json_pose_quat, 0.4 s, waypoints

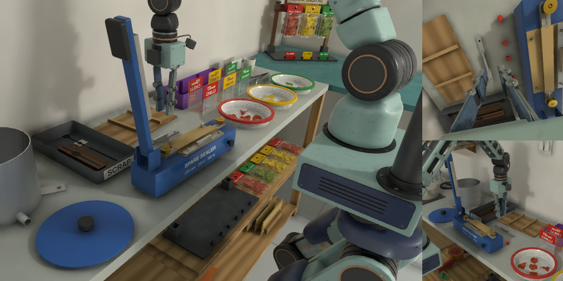R 536 43 902, -1 0 -100, -100 4 1, 26. Base. Camera -65 735 1307, 47 -74 -49, -82 -57 7
{"arm": {"position": [0.536, 0.043, 0.902], "rotation": [0.003, 0.691, -0.723, -0.005], "gripper": 0.026}, "base": [0.000, 0.000, 0.000]}

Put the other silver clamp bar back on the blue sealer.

{"arm": {"position": [0.557, 0.039, 0.844], "rotation": [-0.001, 0.691, -0.722, -0.001]}}
